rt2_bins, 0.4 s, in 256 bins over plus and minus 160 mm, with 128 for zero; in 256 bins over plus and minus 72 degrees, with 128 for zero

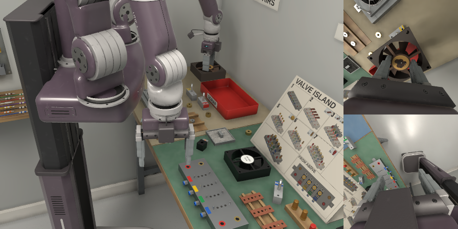R 218 -343 300, 1 0 -100, -100 -6 -1, 94. L 408 448 165, -1 0 -100, 43 90 0, 51. Base. Camera 216 -926 799, 2 84 -55, 100 -1 2

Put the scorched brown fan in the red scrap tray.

0 128 128 128 128 128 128 0 183 138 94 128 128 129 144 128 128 128
